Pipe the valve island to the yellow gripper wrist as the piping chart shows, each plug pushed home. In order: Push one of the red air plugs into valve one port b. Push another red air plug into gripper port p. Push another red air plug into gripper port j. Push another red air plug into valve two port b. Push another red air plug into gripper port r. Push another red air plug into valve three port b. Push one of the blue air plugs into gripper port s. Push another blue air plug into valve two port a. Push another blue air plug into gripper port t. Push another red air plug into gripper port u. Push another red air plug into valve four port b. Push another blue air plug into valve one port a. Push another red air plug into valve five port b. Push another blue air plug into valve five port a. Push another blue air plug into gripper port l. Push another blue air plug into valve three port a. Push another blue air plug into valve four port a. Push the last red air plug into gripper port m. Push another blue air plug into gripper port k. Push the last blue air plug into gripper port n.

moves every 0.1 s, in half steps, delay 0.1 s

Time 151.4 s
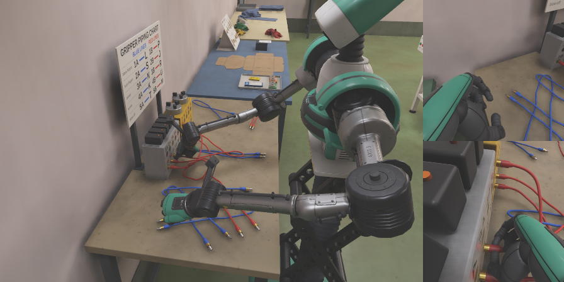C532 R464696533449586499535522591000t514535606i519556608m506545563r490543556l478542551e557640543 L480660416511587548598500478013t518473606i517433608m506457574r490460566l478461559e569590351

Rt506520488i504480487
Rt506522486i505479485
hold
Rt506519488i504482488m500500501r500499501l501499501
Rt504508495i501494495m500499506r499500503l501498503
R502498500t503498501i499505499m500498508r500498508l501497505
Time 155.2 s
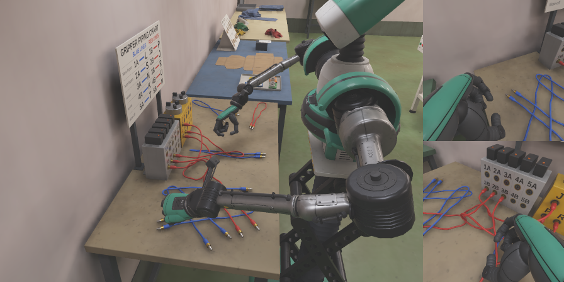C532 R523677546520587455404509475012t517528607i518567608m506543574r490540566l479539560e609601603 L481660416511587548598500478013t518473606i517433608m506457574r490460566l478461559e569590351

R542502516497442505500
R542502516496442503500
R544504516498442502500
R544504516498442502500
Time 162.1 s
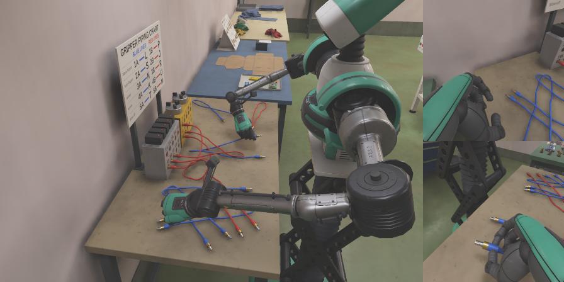C532 R552693577550587501501500400000t517535606i519557607m507543565r491541557l479541552e597614598 L481660416511587548598500478013t518473606i517433608m506457574r490460566l478461559e569590351

R471448540500500500500
R470436522500502500500
R470440512502512500500m500501499r500501499l500500499
R471454508502524500500
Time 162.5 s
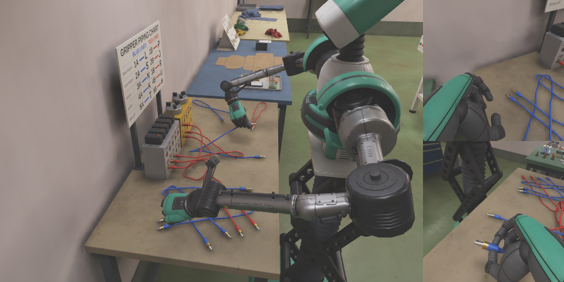C532 R546682583550587500499500400000t517535606i519557607m507544563r490542557l478542552e595611599 L481660416511587548598500478013t518473606i517433608m506457574r490460566l478461559e569590351

R473476507502538500500
R473490507502548500500
R475496507502554498500
R477496507502554500500
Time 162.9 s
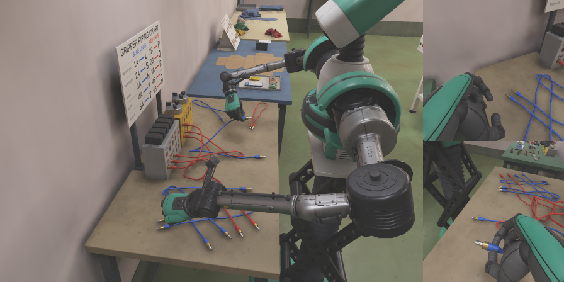C532 R540678584548587487470502405001t517535606i519557607m507545563r490542556l478541551e598609600 L481660416511587548598500478013t518473606i517433608m506457574r490460566l478461559e569590351

R477498507504554499500
R476498505504554499500
R477498507502554500500
R477498507502552498500
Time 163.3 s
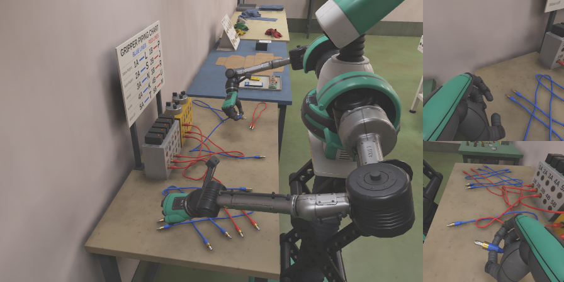C532 R535678584541587471436505424001t517535606i519557607m507545563r490542556l478541551e604605602 L481660416511587548598500478013t518473606i517433608m506457574r490460566l478461559e569590351

R477498507502554498500
R477498507502554498500
R477498507502554498500
R476498505502554498500
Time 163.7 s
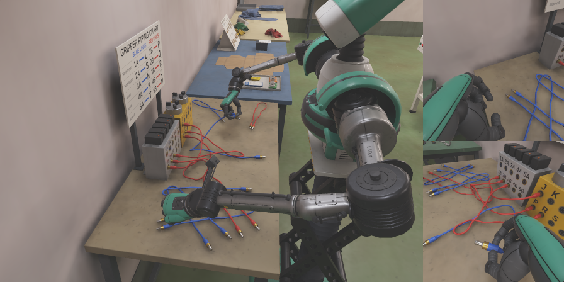C532 R529677585529586459411508454001t517535606i519557607m507545563r490542556l478541551e610600603 L481660416511587548598500478013t518473606i517433608m506457574r490460566l478461559e569590351

R478498504500554498500
R478498504500552498500
R476498505502552498500
R476500505502554498500
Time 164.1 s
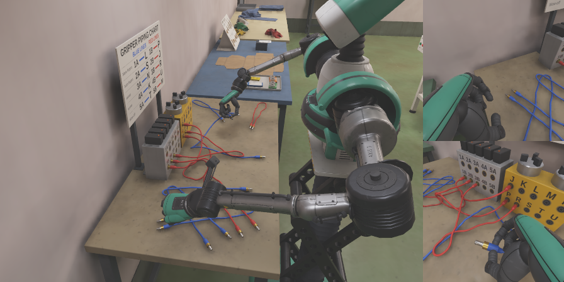C532 R524677586513586451401510492001t517535606i519557607m507545563r490542556l478541551e614594603 L481660416511587548598500478013t518473606i517433608m506457574r490460566l478461559e569590351

R478502504499554496500
R478504504499554496500
R478506504500550498500
R480506504500546498500
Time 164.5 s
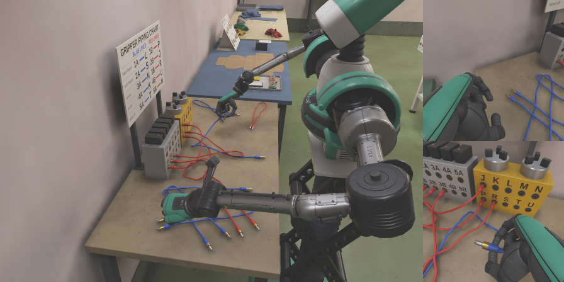C532 R518678586496586449406513530001t517535606i519557607m507545563r490542556l478541551e616591603 L481660416511587548598500478013t518473606i517433608m506457574r490460566l478461559e569590351

R480504504498544498500
R480504504498544498500
R482504503499544496500
R480506502499548496500
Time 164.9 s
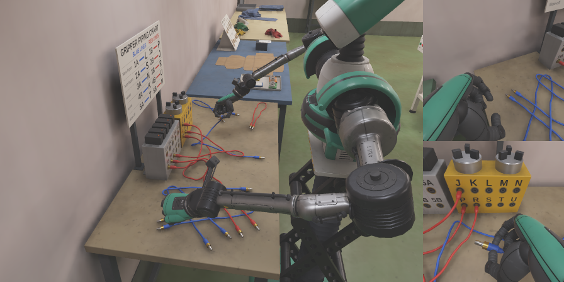C532 R513679587480586452422516561001t517535606i519557607m507545563r490542556l478541551e615592603 L481660416511587548598500478013t518473606i517433608m506457574r490460566l478461559e569590351

R476506505498552498500
R474506505498556500500
R474506503498556498500
R474506503498554498500e471542496
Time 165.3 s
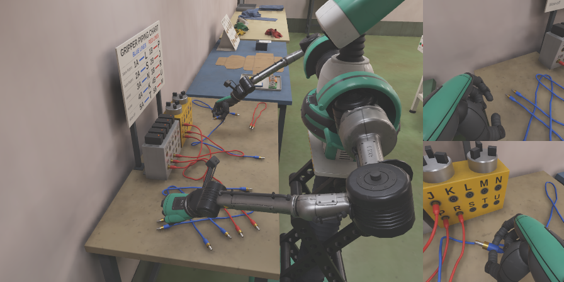C532 R508680588466585460447517583001t517535606i519557607m507545563r490542556l478541551e612599603 L481660416511587548598500478013t518473606i517433608m506457574r490460566l478461559e569590351

R476506503498554498500e464542493
R476506503498554498500
R476506501496554499500
R476508501496554499500
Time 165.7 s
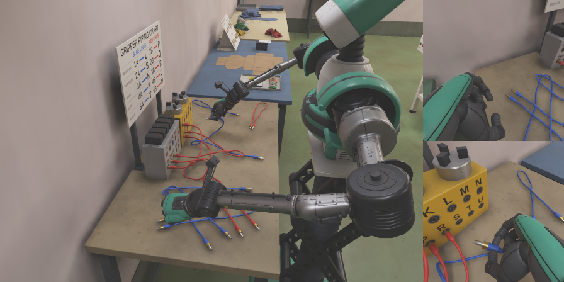C532 R502681589454585475483520597001t517535606i519557607m507545563r490542556l478541551e604609601 L481660416511587548598500478013t518473606i517433608m506457574r490460566l478461559e569590351

R474510501496552499500
R464514505498542500500
R458516506498530500500
R472512503500518500500
